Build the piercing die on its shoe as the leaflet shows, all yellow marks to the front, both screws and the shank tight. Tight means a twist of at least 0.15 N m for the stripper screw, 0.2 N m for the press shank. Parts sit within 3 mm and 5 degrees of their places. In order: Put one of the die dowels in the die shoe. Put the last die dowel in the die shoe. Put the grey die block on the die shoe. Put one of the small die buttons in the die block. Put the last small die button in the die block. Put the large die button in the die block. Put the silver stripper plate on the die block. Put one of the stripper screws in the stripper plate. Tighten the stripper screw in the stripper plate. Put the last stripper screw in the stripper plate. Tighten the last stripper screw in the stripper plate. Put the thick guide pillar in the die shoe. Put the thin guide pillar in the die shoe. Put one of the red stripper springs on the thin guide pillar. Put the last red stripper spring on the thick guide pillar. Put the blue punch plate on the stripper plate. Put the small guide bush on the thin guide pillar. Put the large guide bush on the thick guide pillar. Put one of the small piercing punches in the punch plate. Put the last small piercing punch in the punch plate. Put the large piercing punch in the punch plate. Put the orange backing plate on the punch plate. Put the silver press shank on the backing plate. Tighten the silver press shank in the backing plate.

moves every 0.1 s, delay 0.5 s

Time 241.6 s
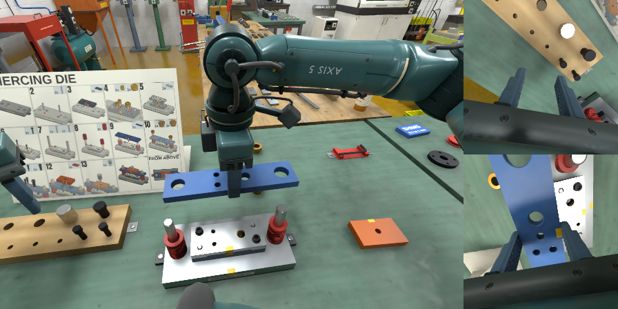C540 R498573317500600500513500401056e572526315 L413573297500600500580500561044e364535243 E492540

R498497481499500501500
R498497483
R499496490500500500500e498494499
Re499495499
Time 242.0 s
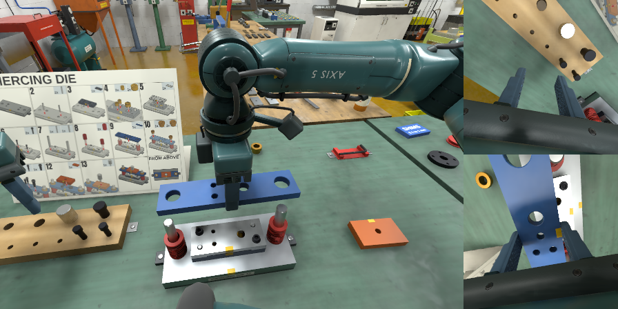C540 R497573309500600500513500401056e571525315 L413573297500600500580500561044e364535243 E492540

hold
hold
R500497500
R500499500
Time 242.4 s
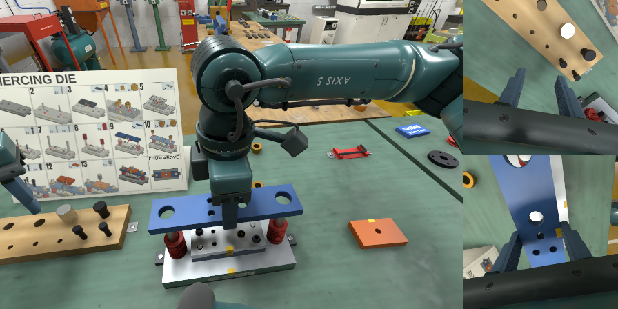C540 R496573301500600500513500401056e569524315 L413573297500600500580500561044e364535243 E492540

R500500500
R500500499
R500500499
R500500499
